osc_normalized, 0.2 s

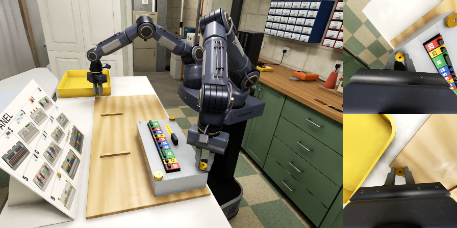R 601 -361 46, 0 0 -100, -50 87 0, 24. L 487 469 98, 0 0 -100, 56 -83 0, 25. Base. Camera 861 850 532, -48 -75 -45, -86 51 6

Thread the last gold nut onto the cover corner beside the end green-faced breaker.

[0.000, 0.022, 0.153, 0.002, 0.001, 0.034, 1.00, 0.000, 0.000, 0.000, 0.000, 0.000, 0.000, 1.00, 0.000, 0.000, 0.000]
